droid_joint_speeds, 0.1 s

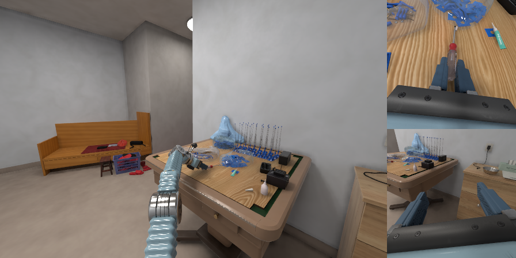R joints -18 -55 -11 133 20 27 116, 316 -255 170, 90 44 -7, 44 -86 27, 94. L joints 33 39 -15 32 44 66 116, 661 603 30, 82 -16 -55, -20 -98 0, 18. Torso joints 240. Camera 37 67 420, 69 70 -18, 71 -70 0

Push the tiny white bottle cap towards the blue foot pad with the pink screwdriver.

[0.00, 0.00, 0.00, 0.00, 0.00, 0.00, 0.00, 0.00, -0.05, -0.16, 0.01, 0.32, 0.00, -0.12, -0.10, 1.00, 0.000]
